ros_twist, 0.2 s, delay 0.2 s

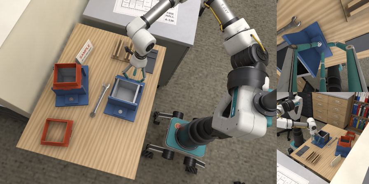R 496 -116 54, 4 15 -99, -81 -58 -12, 39, tips 0 -28 199, 22 13 199, -22 12 200. Base. Camera 421 319 987, 2 -37 -93, -95 -31 10

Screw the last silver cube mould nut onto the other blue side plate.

twist: {linear: {x: 0.000, y: -0.076, z: 0.021}, angular: {x: -0.25, y: -0.32, z: 0.60}}
gripper: {position: 0.030}
thumb: {thumb_x: 0.000, thumb_y: 0.029, thumb_z: -0.005}
index: {index_x: -0.019, index_y: -0.014, index_z: -0.010}
middle: {middle_x: 0.021, middle_y: -0.014, middle_z: -0.010}
cmd_vel: {linear: {x: 0.000, y: 0.000}, angular: {z: 0.00}}
